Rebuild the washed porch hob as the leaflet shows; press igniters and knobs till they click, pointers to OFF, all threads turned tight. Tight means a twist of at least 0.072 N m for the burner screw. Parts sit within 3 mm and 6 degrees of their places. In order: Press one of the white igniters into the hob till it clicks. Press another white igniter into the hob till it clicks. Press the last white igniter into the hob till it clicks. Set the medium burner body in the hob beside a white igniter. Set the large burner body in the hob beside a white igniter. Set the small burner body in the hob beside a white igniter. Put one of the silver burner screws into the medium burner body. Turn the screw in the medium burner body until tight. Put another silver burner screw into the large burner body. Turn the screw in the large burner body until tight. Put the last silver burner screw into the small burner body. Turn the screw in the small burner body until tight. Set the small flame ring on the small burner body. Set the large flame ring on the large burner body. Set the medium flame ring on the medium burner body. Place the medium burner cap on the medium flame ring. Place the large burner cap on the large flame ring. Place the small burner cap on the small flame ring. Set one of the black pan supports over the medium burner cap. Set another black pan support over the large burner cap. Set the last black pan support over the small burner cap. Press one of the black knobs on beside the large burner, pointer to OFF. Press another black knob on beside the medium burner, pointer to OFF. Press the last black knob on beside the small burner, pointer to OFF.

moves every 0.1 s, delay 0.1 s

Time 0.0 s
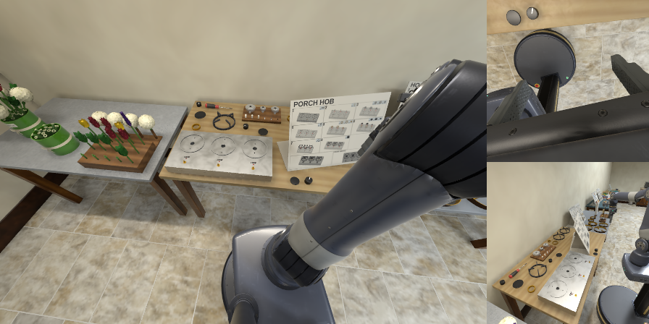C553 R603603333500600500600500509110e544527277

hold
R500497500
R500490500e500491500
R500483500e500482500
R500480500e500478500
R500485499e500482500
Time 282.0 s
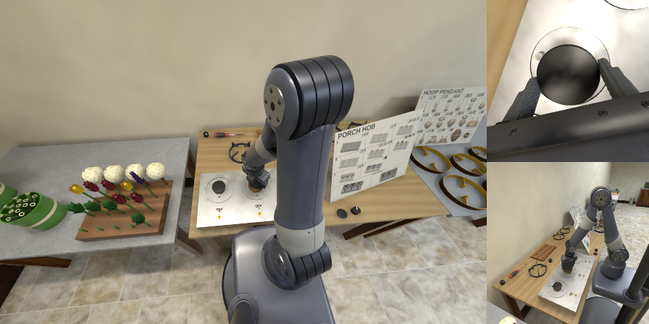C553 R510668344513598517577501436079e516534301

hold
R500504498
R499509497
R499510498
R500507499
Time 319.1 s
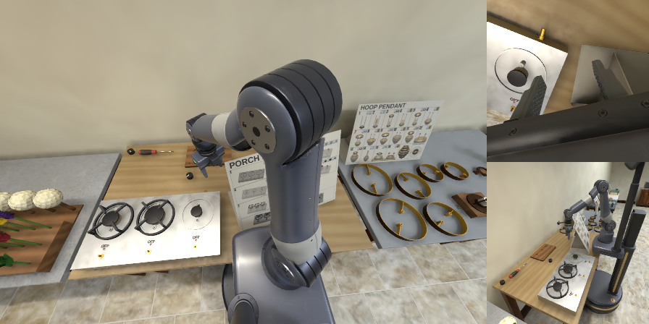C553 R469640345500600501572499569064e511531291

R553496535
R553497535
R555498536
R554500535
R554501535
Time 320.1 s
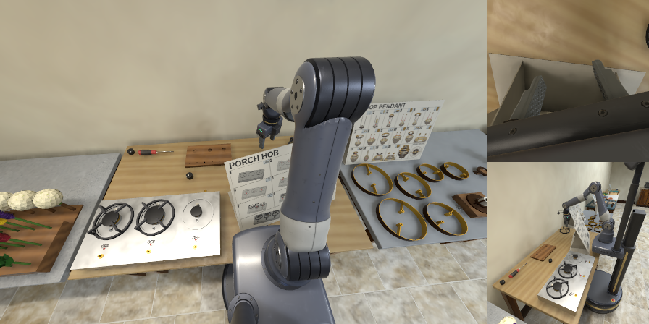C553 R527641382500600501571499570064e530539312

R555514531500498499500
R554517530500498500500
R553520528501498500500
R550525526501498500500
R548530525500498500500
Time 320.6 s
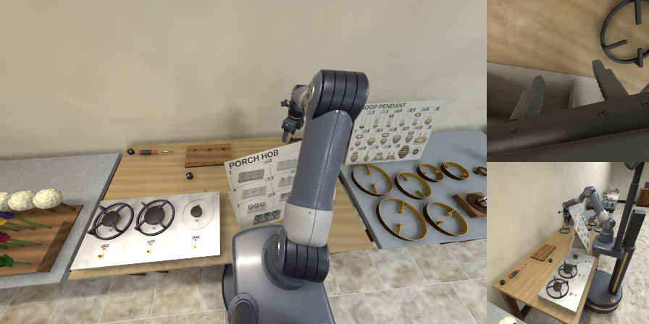C553 R556650399500600501569500572064e544553327

R543537522500498500500
R535543517500497500500
R522539511
R510531505
R503518501501499499500
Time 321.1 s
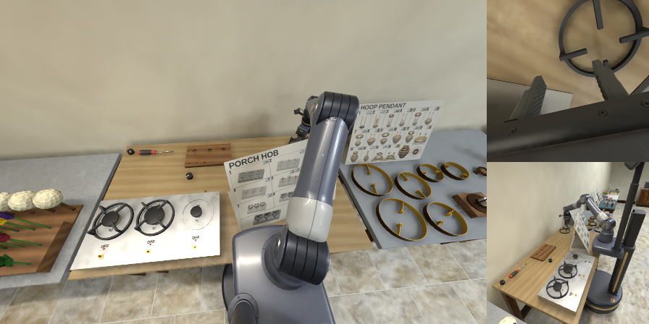C553 R574670408499600500566501575064e554571339

R500507500
R500501499
R499500499500500500500
hold
R499503500
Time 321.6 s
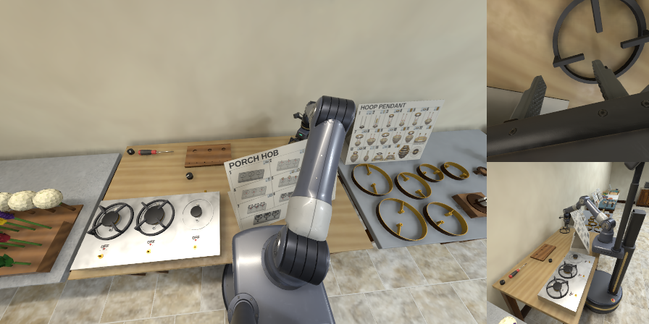C553 R575674409500600500565500576064e554572339

R500510502
R500517502
R500519501500500500500
R500518499
R500515499
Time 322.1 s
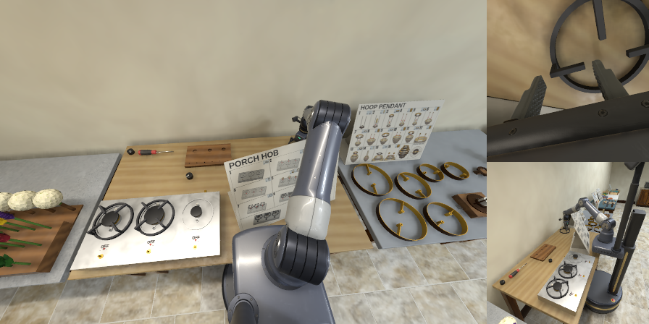C553 R575682410500600500565500576064e555578342

R500510499
R500504499
hold
hold
R499499499500500500460
R499499499500500500460
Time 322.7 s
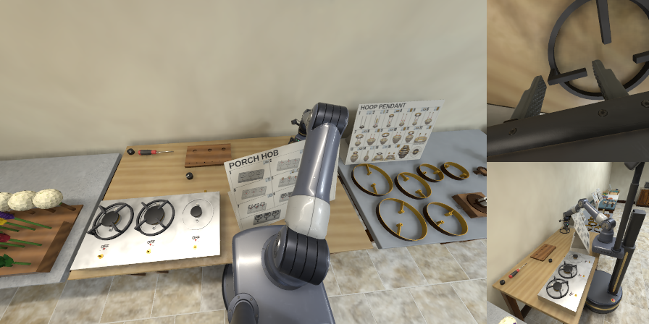C553 R575685410500600500565500576064e555579343

R500499499500500500460
R500499500500500500460
R500499500500500500490
R500499499500500500490
R500499499500500500490
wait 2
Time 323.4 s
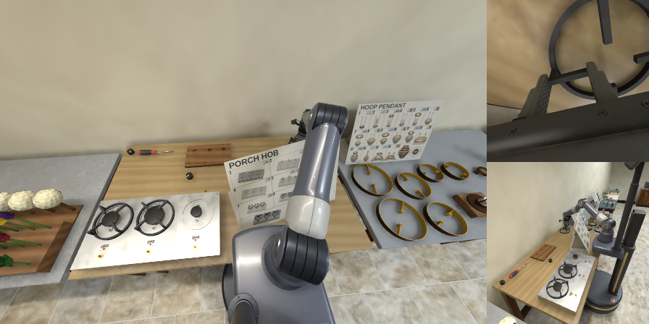C553 R575685410500600500566500575049e555579343

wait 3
R500489499
R499477499500499501500
R495460498501493503500
R488448493501487505500
R476446486502484506500
R464453479502484506500
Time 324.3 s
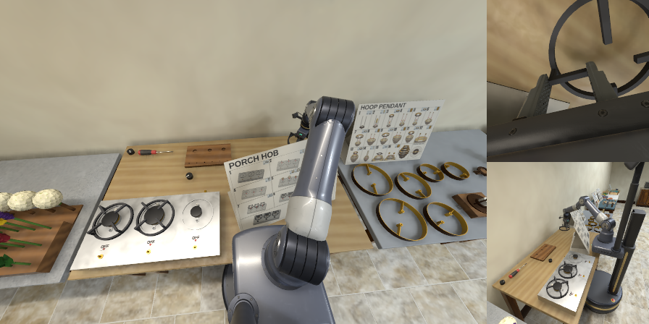C553 R571668407493600499555504584049e552566336

R455461474502484506500
R450468472502485506500
R448474471502487506500
R447478470502489506500
R446481470502490505500
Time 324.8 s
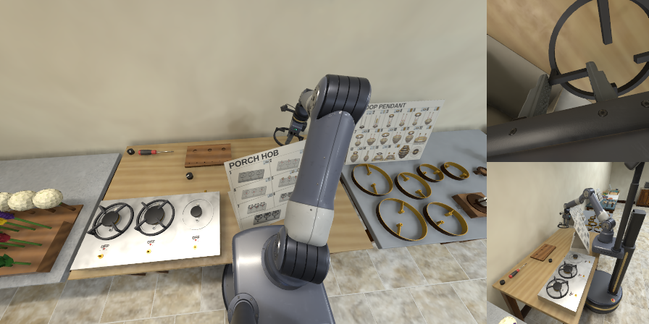C553 R545650393482598499529507596049e541547322

R445483470502491504500
R445485470502492503500
R444485470502493503500
R444485471502495503500
R446485472501497502500
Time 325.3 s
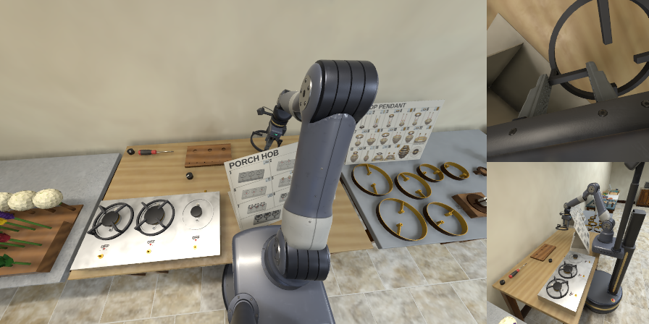C553 R515643377476597498513505599049e529536308

R445485472501498501500
R445485472
R445485471
R446486471501501500500
R448488469500503499500
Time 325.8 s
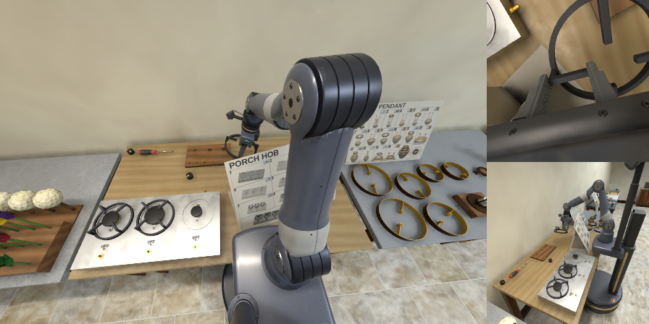C553 R485635362475597498511505599049e520531295

R448490466500504499500
R452493464500505498500
R454496459499507498500
R457499455499508497500
R461503452499509496500
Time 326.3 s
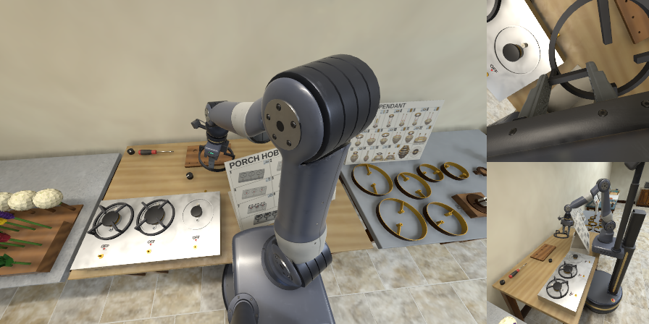C553 R459633341479598498521506598049e513529285

R466508450499510495500
R469511449499512495500
R472516448499514495500
R476521449499515494500
R480530453499516493500
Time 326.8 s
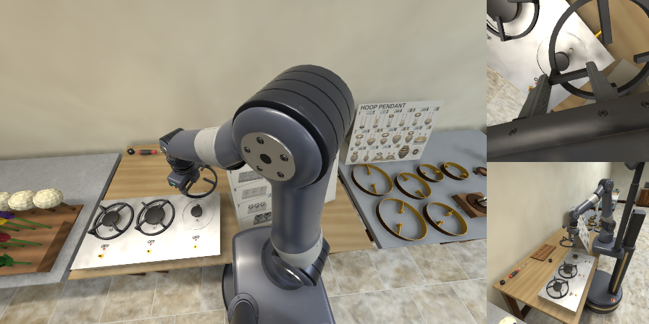C553 R441640314489599499543506590049e503530279

R485537460499516493500
R492543474500513494500
R498545488501509496500
R501537497500505498500
R502524500
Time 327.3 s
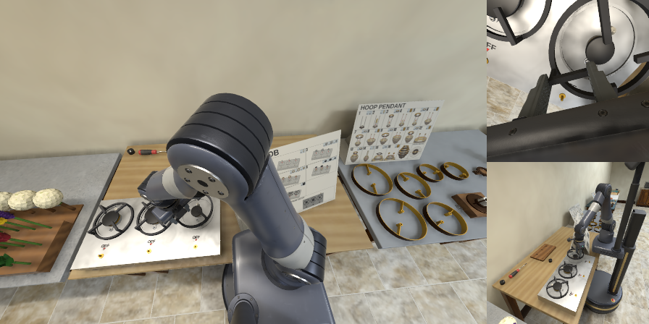C553 R435662299499600499563501577049e485539281

R502511501
R501502501501500499500
hold
R501498500
hold
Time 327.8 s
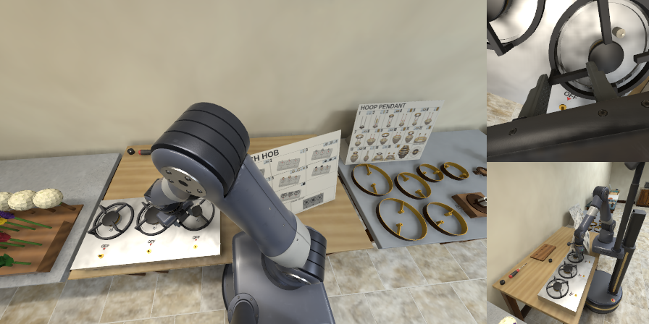C553 R435667299499600499564501577049e483541282

hold
R502502500502500499500
R503506500
R503507500501499500500
R501506500
R501503500
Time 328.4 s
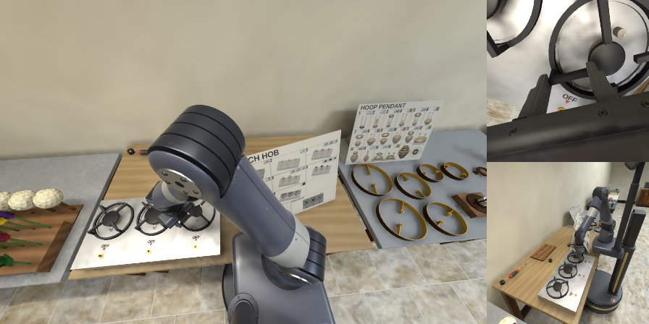C553 R435670299499600500563500577049e481542282

R501501500
hold
hold
R501502500501500499510
R501502500500500499508
hold
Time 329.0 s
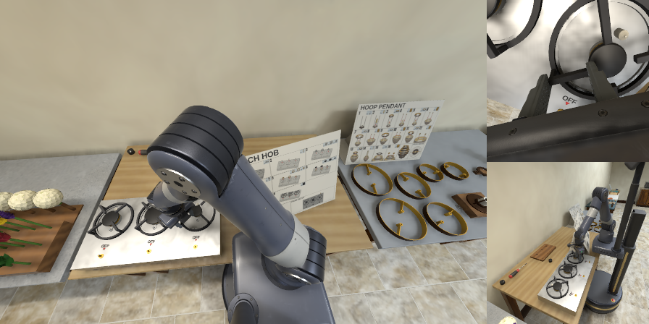C553 R435670299499600500563501577055e480542283

hold
R502493500501500500500
R501483500
R500476505500499500500
R497474516500498500500
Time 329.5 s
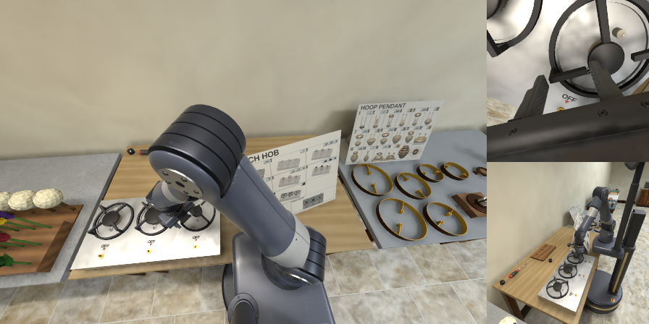C553 R435666299500600501563500578057e484540282

R494480532500495500494
R490491548500493500500
R488500558500492500500
R487505563500491500500
R487508561500490500500
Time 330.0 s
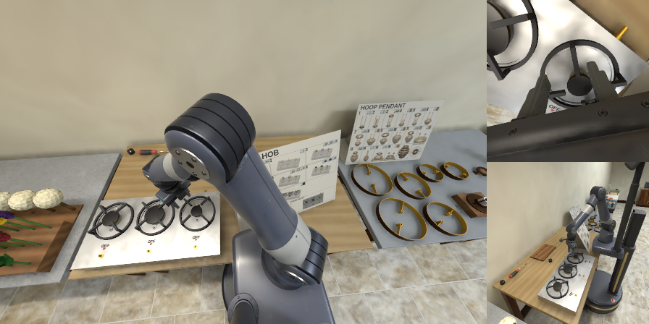C553 R430660322500600500554500584051e482545293

R487510561500489500500
R487513561501490500500
R488517560501490500500
R489524553501491501500
R492535542500492501500
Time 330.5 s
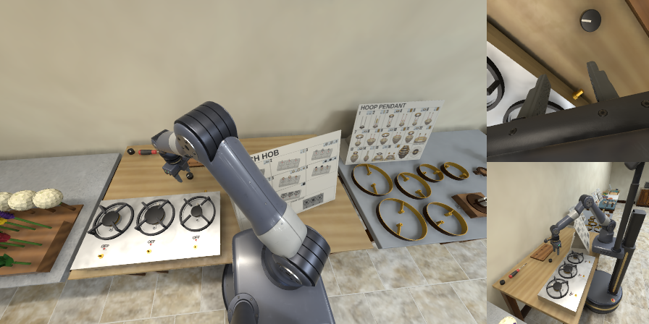C553 R422668355500600500536500593051e475563313

R495537525500494500500
R498531511501496500500
R499519503
R500506500501499501500
R501501499
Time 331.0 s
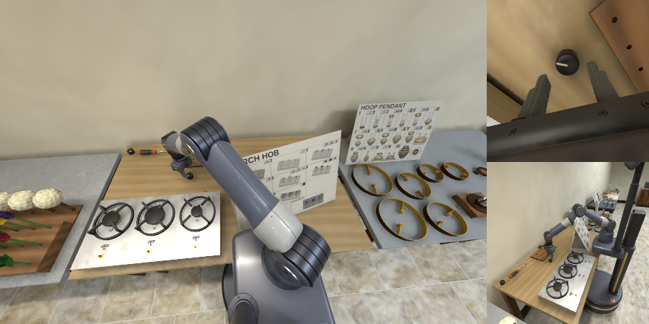C553 R420683365500600500529500596051e471575319

hold
hold
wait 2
R500499498
hold
hold
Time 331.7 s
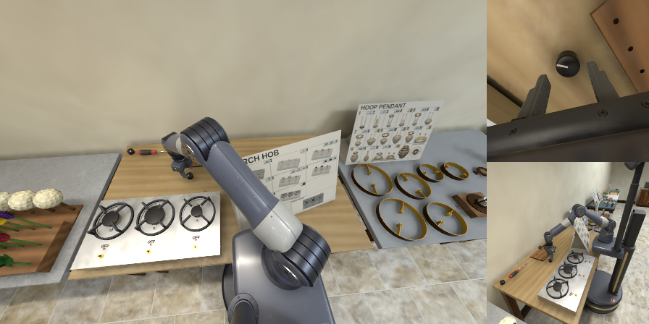C553 R420683365500600500528500596051e471575319

hold
R501505500
R501512500500499500500
R501517500
R500517500500499500500
R501515499
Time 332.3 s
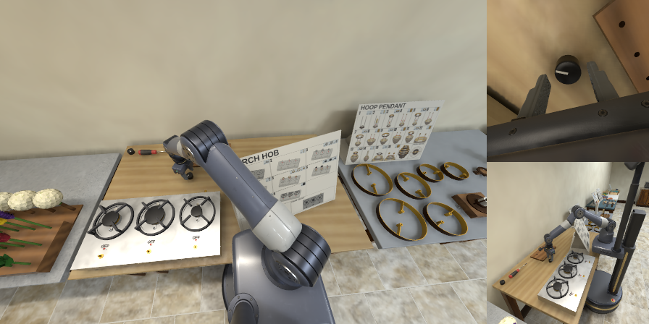C553 R420690365500600500527500596051e469579320

R501511499
R501506499
hold
hold
R501499499500500500460
R501499499500500500460
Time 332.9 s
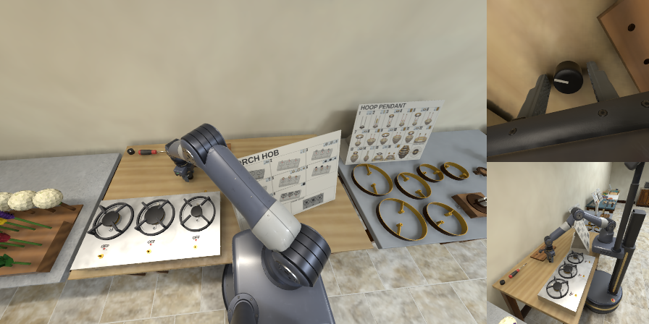C553 R420693365500600500527500596051e469581321

R501499500500500500460
R501499500500500500460
hold
hold
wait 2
R501488499500502500500
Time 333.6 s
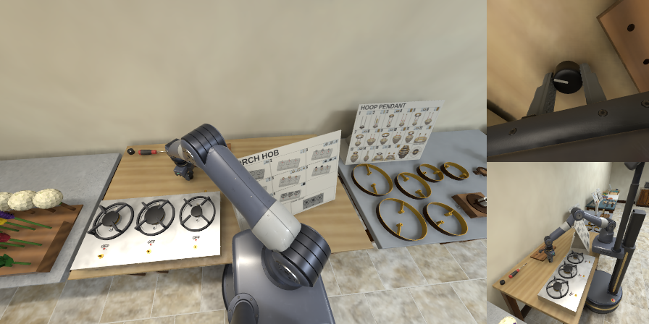C553 R420693365500600500527500596034e469582321

R500475498500505500500
R499459493500513500500
R499450485500523500500
R496449471500530500500
R493456456500534500500
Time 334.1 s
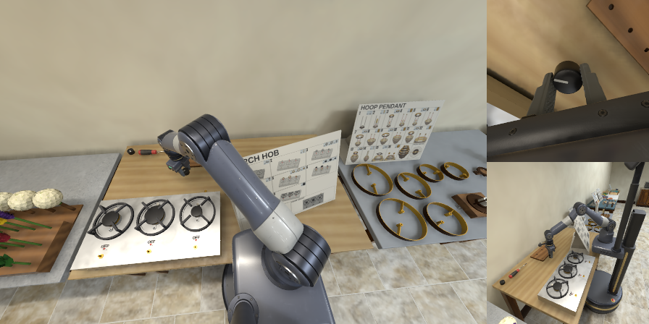C553 R419672359500600500556500583034e472567313

R491468445500538500500
R491478440500540500500
R491485438500542500500
R490487436500543500500
R490489437500542500500
